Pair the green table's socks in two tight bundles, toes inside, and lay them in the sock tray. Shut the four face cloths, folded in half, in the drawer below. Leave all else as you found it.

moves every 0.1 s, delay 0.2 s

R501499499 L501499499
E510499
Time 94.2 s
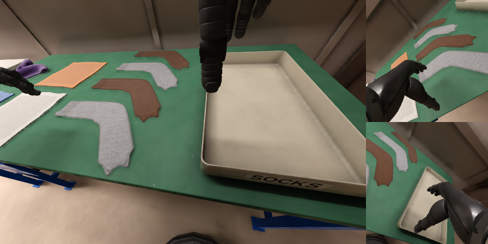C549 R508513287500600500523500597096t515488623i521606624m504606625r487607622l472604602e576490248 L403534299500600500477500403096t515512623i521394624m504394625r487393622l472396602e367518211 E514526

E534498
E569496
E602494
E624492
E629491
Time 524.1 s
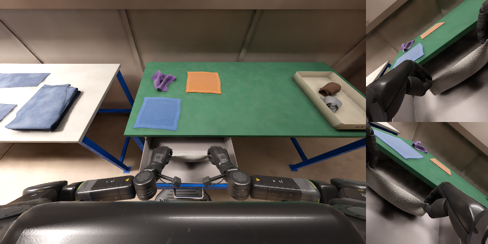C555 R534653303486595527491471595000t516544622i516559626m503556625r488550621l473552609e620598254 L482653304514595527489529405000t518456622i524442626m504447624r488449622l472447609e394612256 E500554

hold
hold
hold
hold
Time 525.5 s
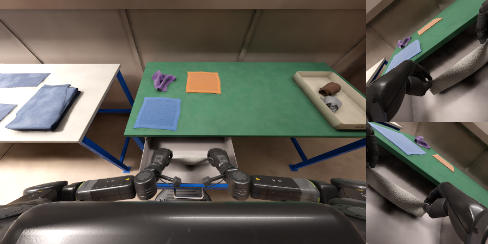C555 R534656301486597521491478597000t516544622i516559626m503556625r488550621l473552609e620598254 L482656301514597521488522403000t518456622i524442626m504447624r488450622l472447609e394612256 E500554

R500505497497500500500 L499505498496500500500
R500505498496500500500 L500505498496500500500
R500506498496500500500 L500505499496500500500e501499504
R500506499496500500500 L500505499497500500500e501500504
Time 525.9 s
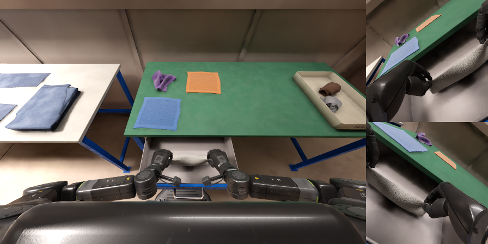C555 R534658300486598517491482598000t516544622i516559626m503556625r488550621l473552609e620599255 L482658300514598517488518402000t518456622i524442626m504447624r488450622l472447609e394612256 E500554

R500506498497500500500 L500505499497499500500e501500503
R500505498497500500500 L500506498497500500500
R499505498497500500500 L500505498497500500500
R499505498496500500500 L499506498496500500500
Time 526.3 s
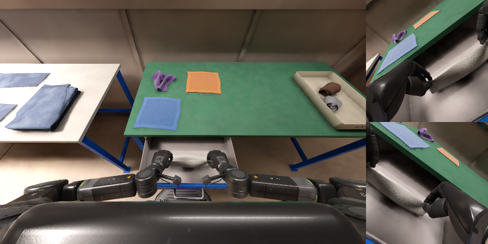C555 R534660299486598512491486599000t516544622i516559626m503556625r488550621l473552609e620599255 L482660299514598512489514402000t518456622i524442626m504447624r488450622l472447609e394612257 E500554

R499505498 L499506498496500500500
R500505499497500500500 L500505499497500500500
R500506498497500500500 L500505499497500500500
R500505498496500500500 L500505498497500500500
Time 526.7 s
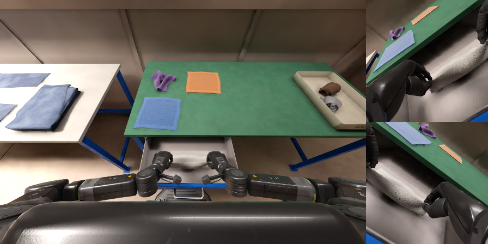C555 R534663298486599508491490599000t516544622i516559626m503556625r488550621l473552609e619599255 L482663298514599508489509401000t518456622i524442626m504447624r488450622l472447609e394612257 E500554

R500505498497500500500 L499506498497500500500
R500505499497500500500 L500506498497500500500
R500506499497500500500 L500506499497500500500
R499505499497500500500 L500505499497500500500
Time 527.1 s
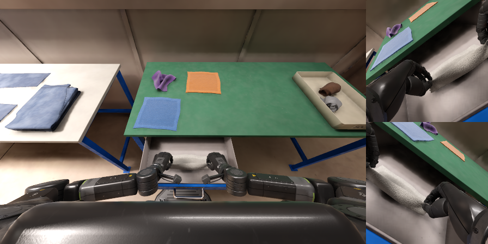C555 R534665297486599504491494599000t516544622i516559626m503556625r488550621l473552609e619599255 L482665297514599504489506401000t518456622i524442626m504447624r488450622l472447609e394613257 E500554

R500505498497500500500 L499505499497500500500
R500505498497500500500 L499505498497500500500
R500506498497500500500 L500505498497500500500
R500506498497500500500 L500506498497500500500
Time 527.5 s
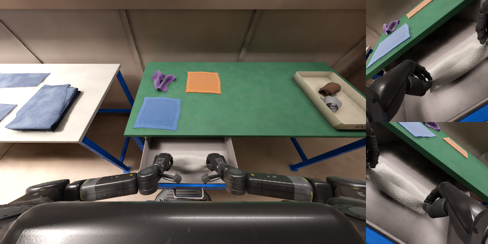C555 R534667296486599501491498600000t516544622i516559626m503556625r488550621l473552609e619600256 L482667296514599500489502401000t518456622i524442626m504447624r488450622l472447609e395613257 E500554

R500506499497500500500 L500506499497500500500
R500505499497500499500 L500506499497500500500
R499505499497500499500e498500505 L500505499497500500500
R499504499497500500500e499499505 L500504499497500500500
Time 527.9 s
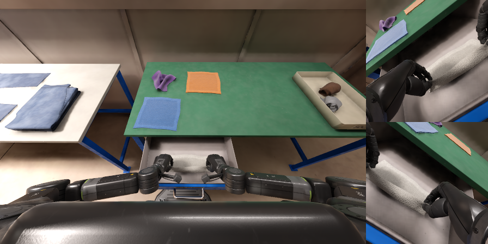C555 R534669295486599497491502600000t516544622i516559626m503556625r488550621l473552609e618600256 L482669295514599497489498401000t518456622i524442626m504447624r488450622l472447609e395613257 E500554

R500502500
hold
hold
hold
